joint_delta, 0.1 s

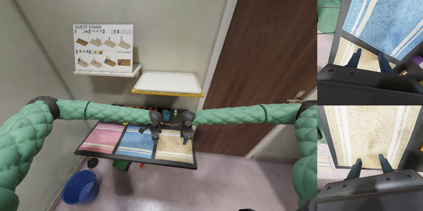R joints 78 60 -104 128 -110 75 -19, 559 -251 65, 0 0 -100, 100 2 0, 50. L joints 83 24 -106 115 75 -76 4, 589 -54 66, 0 0 -100, 100 1 0, 50. Torso joints 737. Base. Head -9 37. Camera 150 -16 709, 78 -12 -61, -15 -99 0

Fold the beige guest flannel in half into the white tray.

R488526507504494496569500 L499464498472502503419500 B500500500
